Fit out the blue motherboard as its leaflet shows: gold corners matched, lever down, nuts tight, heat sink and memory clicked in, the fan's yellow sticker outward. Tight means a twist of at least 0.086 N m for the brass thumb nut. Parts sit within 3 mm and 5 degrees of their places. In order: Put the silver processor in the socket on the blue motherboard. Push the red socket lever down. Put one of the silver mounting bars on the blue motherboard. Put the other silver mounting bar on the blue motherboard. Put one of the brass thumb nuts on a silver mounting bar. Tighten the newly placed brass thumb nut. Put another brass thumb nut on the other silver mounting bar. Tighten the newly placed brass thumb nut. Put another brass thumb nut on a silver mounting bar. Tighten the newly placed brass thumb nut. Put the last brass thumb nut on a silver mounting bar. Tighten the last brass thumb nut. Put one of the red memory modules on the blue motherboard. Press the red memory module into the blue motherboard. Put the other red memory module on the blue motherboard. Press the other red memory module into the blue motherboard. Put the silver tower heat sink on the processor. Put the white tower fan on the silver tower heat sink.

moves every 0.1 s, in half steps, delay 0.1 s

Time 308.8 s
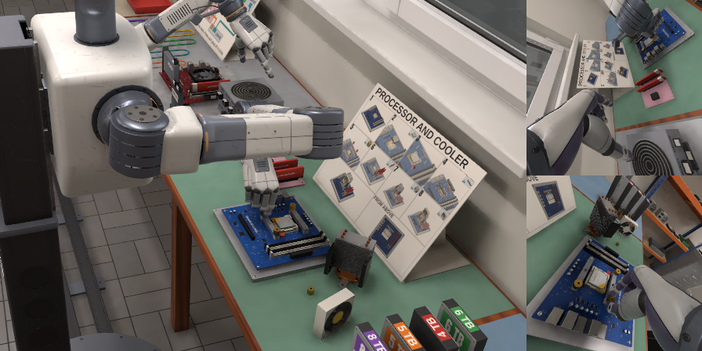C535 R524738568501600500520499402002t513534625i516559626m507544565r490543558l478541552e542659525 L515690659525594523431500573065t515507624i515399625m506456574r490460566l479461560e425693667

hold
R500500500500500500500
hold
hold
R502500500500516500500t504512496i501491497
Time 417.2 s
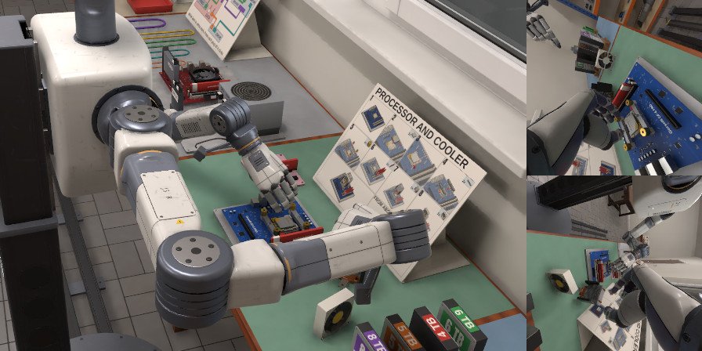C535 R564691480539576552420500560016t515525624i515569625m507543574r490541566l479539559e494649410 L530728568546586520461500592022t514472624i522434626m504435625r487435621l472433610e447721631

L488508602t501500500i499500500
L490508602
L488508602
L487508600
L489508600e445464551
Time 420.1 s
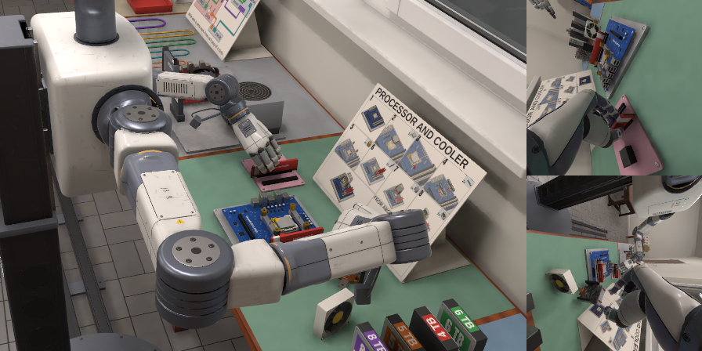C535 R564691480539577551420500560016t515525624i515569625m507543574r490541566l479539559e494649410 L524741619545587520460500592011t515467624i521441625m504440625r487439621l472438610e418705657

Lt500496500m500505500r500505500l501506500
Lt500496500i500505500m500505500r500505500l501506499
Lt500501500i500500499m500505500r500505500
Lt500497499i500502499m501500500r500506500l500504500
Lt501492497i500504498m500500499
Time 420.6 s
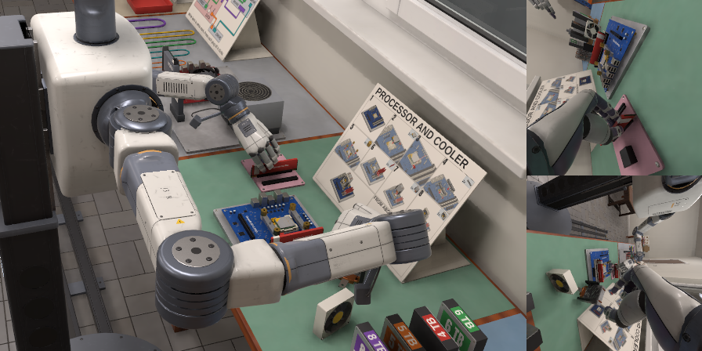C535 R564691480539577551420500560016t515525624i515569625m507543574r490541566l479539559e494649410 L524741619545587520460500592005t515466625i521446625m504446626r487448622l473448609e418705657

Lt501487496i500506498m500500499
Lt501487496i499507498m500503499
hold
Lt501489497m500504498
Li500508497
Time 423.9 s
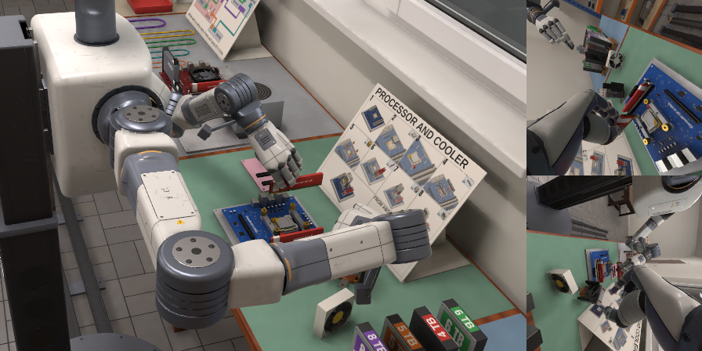C535 R564691480539577551420500560016t515525624i515569625m507543574r490541566l479539559e494649410 L534714557546585524460496592002t515463624i522446626m503445625r487451622l472449609e465715625

L515538401
L512554414502500499500
L509566434
L505562460
L501548486
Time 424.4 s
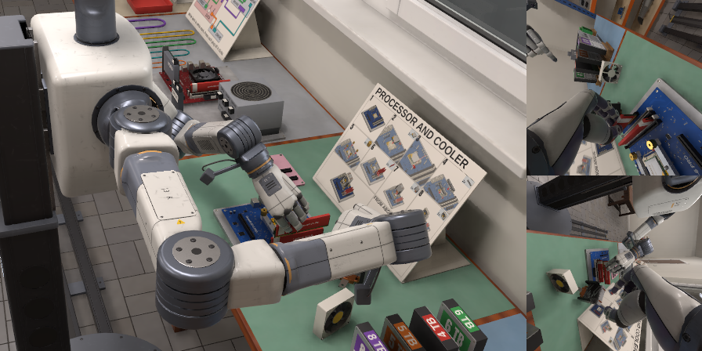C535 R564691480539577551420500560016t515525624i515569625m507543574r490541566l479539559e494649410 L537728537547585525460495591003t515463624i522446626m503445625r487451622l472449609e468718610

L500530498
hold
hold
hold
hold
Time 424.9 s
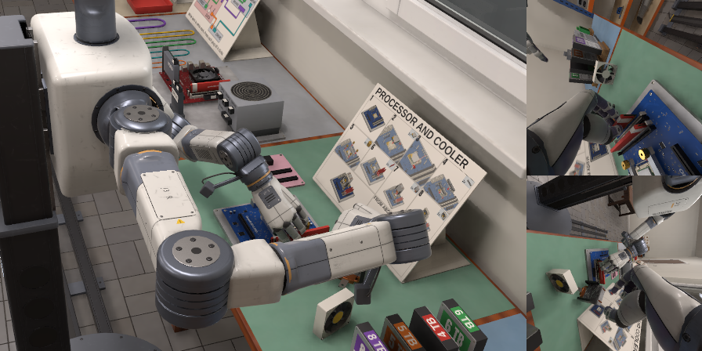C535 R564691480539577551420500560016t515525624i515569625m507543574r490541566l479539559e494649410 L537732537547585525460496591003t515463624i522446626m503445625r487451622l472449609e466719611

hold
Lt502489496m501505497
hold
hold
L498506501
L497512503
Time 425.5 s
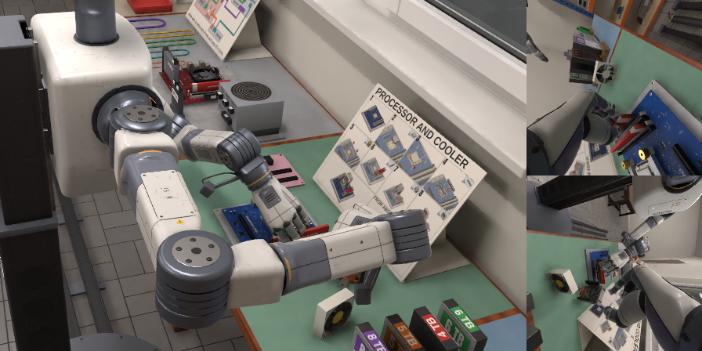C535 R564691480539577551420500560016t515525624i515569625m507543574r490541566l479539559e494649410 L537732537547585525460496591002t516463624i522446626m504446625r487451622l472449609e465720611

L500514502
L500512500
L500508500
Lm500503498
hold
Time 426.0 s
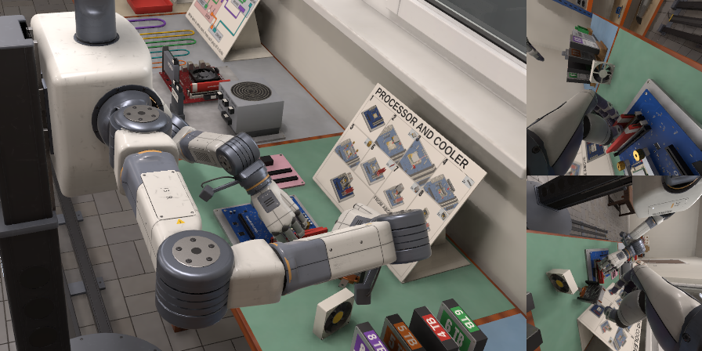C535 R564691480539577551420500560016t515525624i515569625m507543574r490541566l479539559e494649410 L537734537547585525460496591002t516463624i522446626m504445625r487451622l472449609e464720611

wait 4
L500502500
L500506500
L500510502
L500512502
L501514502
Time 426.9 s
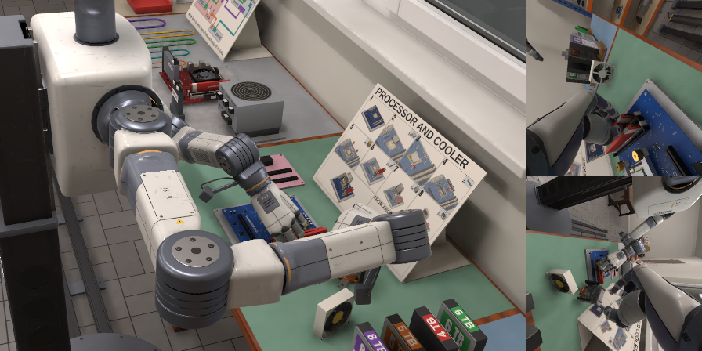C535 R564691480539576551420500560016t515525624i515569625m507543574r490541566l479539559e494649410 L536735537547585525460496591002t516463624i522446626m504445624r487451621l472449609e464720611

L501516502500500502500
hold
L501512504
hold
hold
L500508500t501494499i499504499m500502500
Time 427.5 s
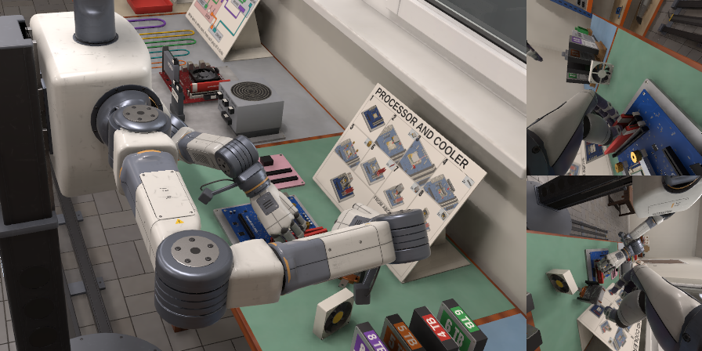C535 R563691480539576551420500560016t515525624i515569625m507543574r490541566l479539559e494649410 L536736537548584524460496592002t516463624i522446626m504445624r487451621l472449609e463721612

L500504498t500501500i500501500m500501500
L500502498t500502500i500498500m500498500r500498500l500498500
Lt500504500i500496500m500495500r500495500l500495500
L500490500i500496500
L500478500m500498500
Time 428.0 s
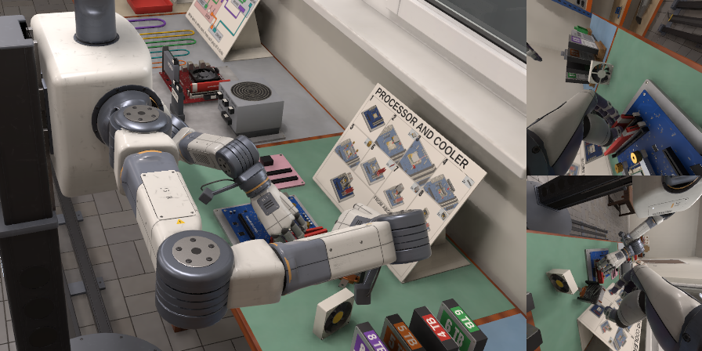C535 R564691480539577551420500560016t515525624i515569625m507543574r490541566l479539559e494649410 L536735537547585525460496591010t515467624i522443626m504441625r487447621l472445609e464720611

L502468499i500496500r500496500l500497500
L500466500t500500499m500499500r500492500l500494500
L500476500t500499500l500494500
Ll500494500
Ll500497500
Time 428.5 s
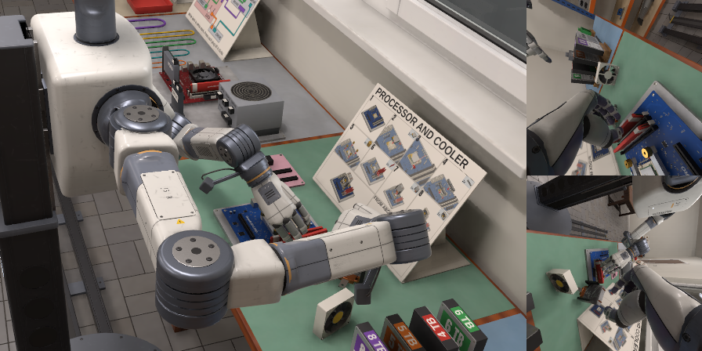C535 R564691480539577551420500560016t515525624i515569625m507543574r490541566l479539559e494649410 L537729537547585524460496592013t515467624i522439626m504440625r487439621l472438609e467719610

hold
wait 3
L520498511498500500500t500494500i499506500m500504501r500504500l500506500
L544496523496502501500
L558494532496502501500i500507499m500505500r500504500l500506500
L562492535496500501500t500495500i500507500m500506500r500505500l500506500
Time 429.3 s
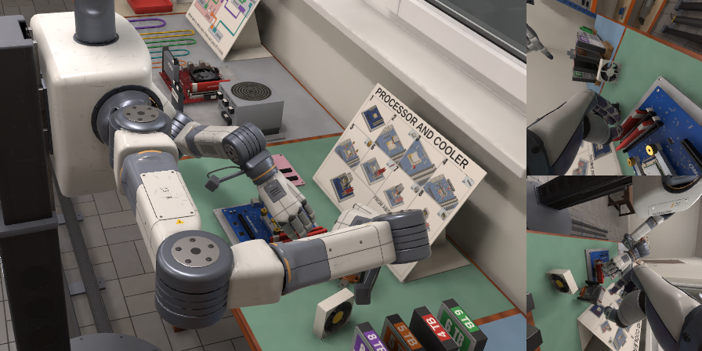C535 R564691480539577551420500560016t515525624i515569625m507543574r490541566l479539559e494649410 L544728540546586522461497592002t515461625i521445626m504444626r487443621l472442610e469717613

L558494532496500501500t500498500i500503500m500501500r500507500
L549498528496502501500t500490497i499506498m500503499
L529506517t502478491i499513495m501507497
L511514507t504468483i499518491m501510495
L504518499t504476489i499515494m501507497
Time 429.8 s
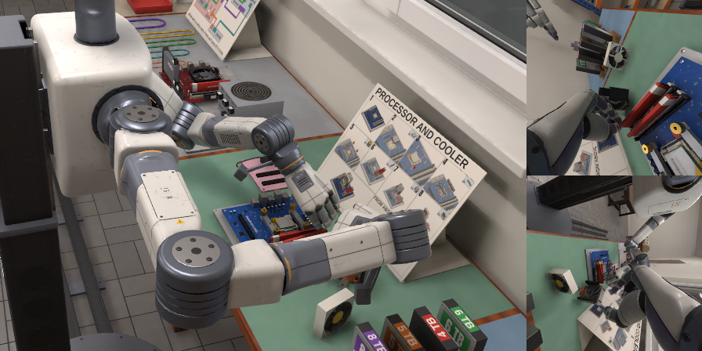C535 R564691480539577551420500560016t515525624i515569625m507543574r490541566l479539559e494649410 L554729546546587520461500592000t514454623i521448626m504449625r487449621l472447610e472713615

L502516499t503486494i499511495m500503498
L502518500t502496498i501505498m500501500
L502526500t501501500i500502500m499499501
L502528500i501501500
L502528500t500499499
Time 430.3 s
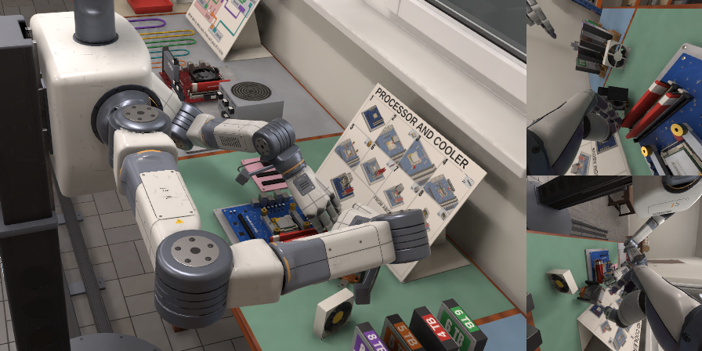C535 R563691480539576551420500560016t515525624i515569625m507543574r490541566l479539559e494649410 L555731545547586519461501592000t514457623i522448626m504449625r487449621l472447610e472714615

L500520500i500502499
Lm500501500
Lm500501499
L497512505
L496504507
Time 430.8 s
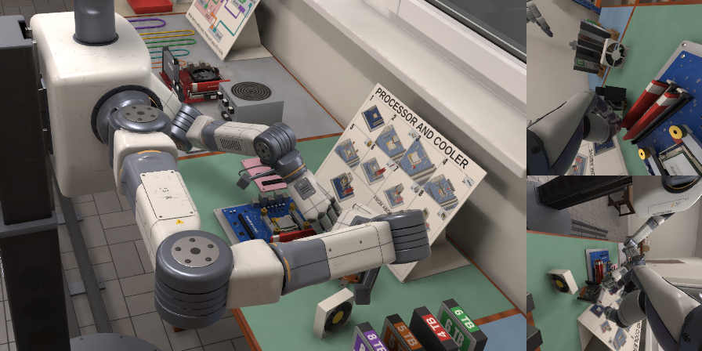C535 R563691480539576551420500560016t515525624i515569625m507543574r490541566l479539559e494649410 L556732545547586519461501592000t513459623i521451625m504449625r487449621l472447610e472714614

L492496508
L479488501m501501500
L465480490
L450486478
L439494471
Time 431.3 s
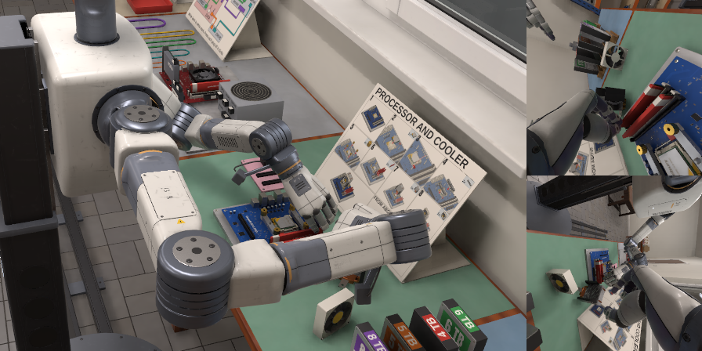C535 R564691480539577551420500560016t515525624i515569625m507543574r490541566l479539559e494649410 L550729545546586520461500592000t513459623i522451625m504449625r487449621l472447610e470715615

L433500470
L437502473
L455506481
L476512490
L491516496
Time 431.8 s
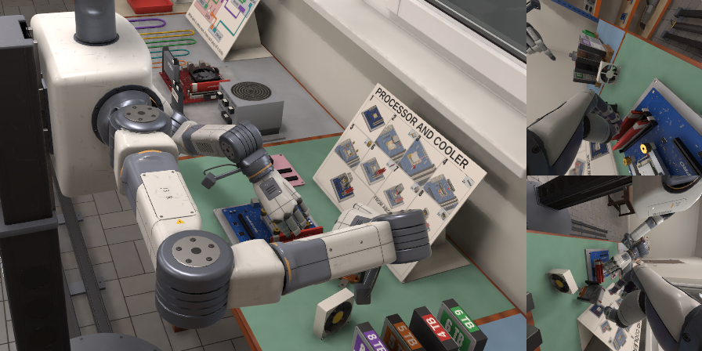C535 R564691480539576551420500560016t515525624i515569625m507543574r490541566l479539559e494649410 L535730538546586520461500592000t513459623i522451625m504449625r487449621l472447610e464720613

L499516498
L500516498
L500516498t501497499
Li501497501
hold
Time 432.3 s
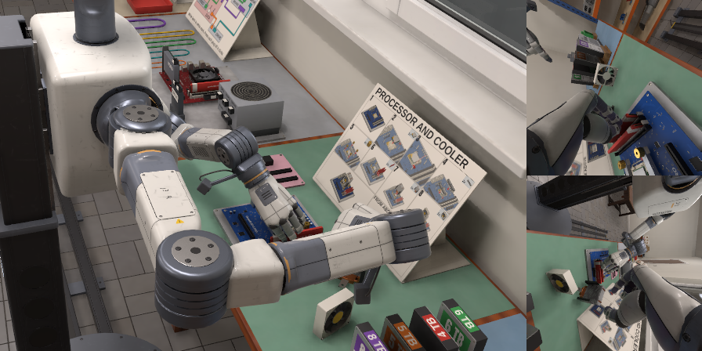C535 R563691480539576551420500560016t515525624i515569625m507543574r490541566l479539559e494649410 L535732537547586519461500592000t513460624i521453624m504449625r487449621l472447610e463720613

L501514502
hold
L499506506t501497498
L498496510i501496501
L498482508
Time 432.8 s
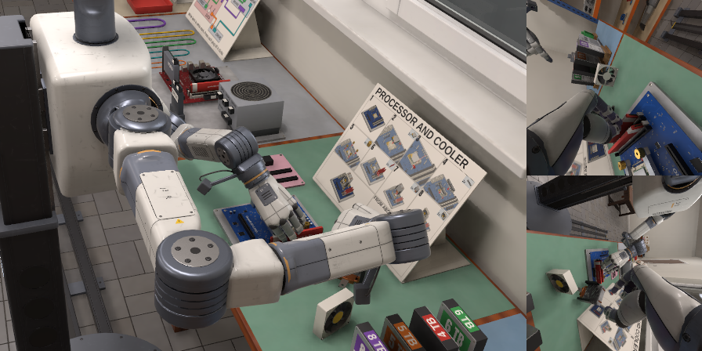C535 R564691480539577551420500560016t515525624i515569625m507543574r490541566l479539559e494649410 L535732538546587520461500592000t513460623i522451625m504449625r487449621l472447610e463720614

L499468504
L500474500
L500490498
hold
Lt501497500
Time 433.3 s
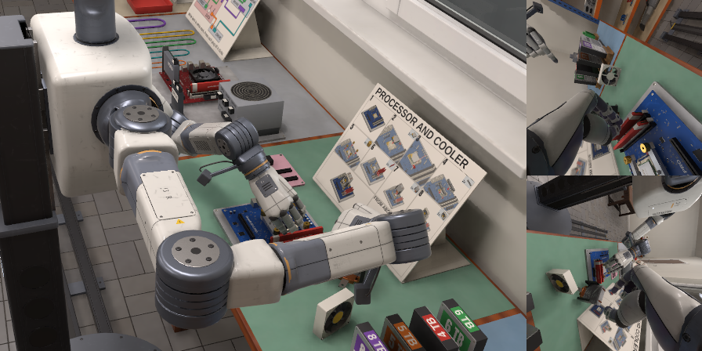C535 R564691480539577551420500560016t515525624i515569625m507543574r490541566l479539559e494649410 L535727538546587520461500592000t513460623i522451625m504449625r487449621l472447610e465719613

hold
hold
hold
L502506517t501497499
L505512532498498500500
L504516534
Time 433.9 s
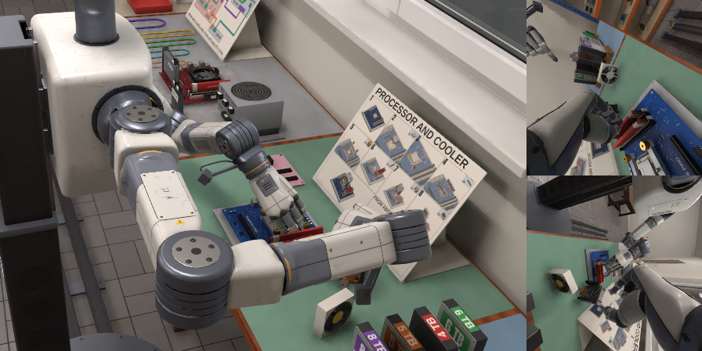C535 R564691480539576551420500560016t515525624i515569625m507543574r490541566l479539559e494649410 L535729543546587520460500592000t513459623i522451625m504449625r487449621l472447610e464719616

L503516523t501497499i500498500
L502516511
L502514500
L503512495
L503508495
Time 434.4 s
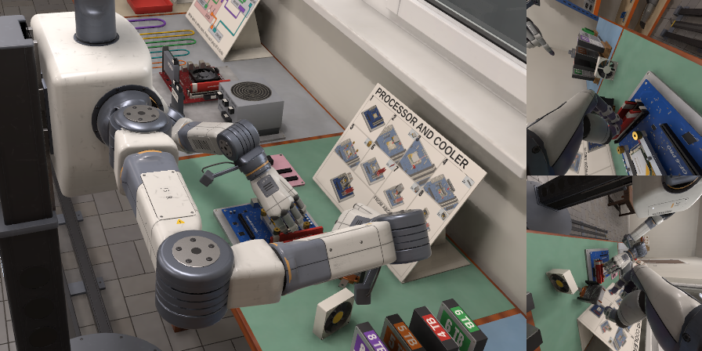C535 R564691480539576551420500560016t515525624i515569625m507543574r490541566l479539559e494649410 L536732544546587519461501592000t513460623i521452625m504449625r487449621l472447610e461720618

hold
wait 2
Li501496501
L500498502
L499490504t501497499
L500478502e507498496
